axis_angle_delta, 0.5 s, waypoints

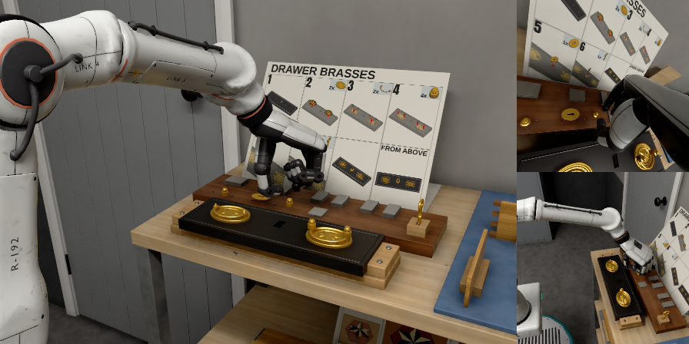R 665 -38 56, 0 0 -100, 86 -51 0, 8, tips 24 45 155, 25 88 157, 9 62 106, -14 57 93, -30 56 85. Base. Camera -158 -458 471, 80 47 -37, 50 -87 -3

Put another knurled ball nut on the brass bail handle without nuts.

position: 1.1 0.0 -3.0; rotation: -0.05 0.07 1.00 0.5; gripper: 0.8; thumb: 0.0 0.0 0.0; index: 0.1 -0.1 0.0; middle: 0.0 0.0 0.0; ring: 0.0 0.0 0.0; little: 0.0 0.0 0.0
base: 0.0 0.0 0.0
